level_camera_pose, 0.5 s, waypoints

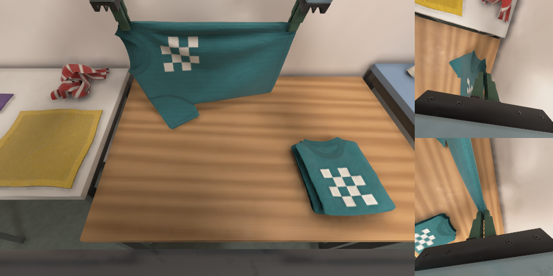R 203 226 499, -1 95 30, 0 -30 95, 4. L -196 226 503, -1 95 30, 0 -30 95, 5. Base. Head 0 54. Camera 513, 0 81 59, 100 0 0
R551557375499595530500470595004 L451556376499595530500470595005 B500500500 E500500

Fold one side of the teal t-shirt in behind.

R551544382499591540500460591006 L451544383499592539500461592007
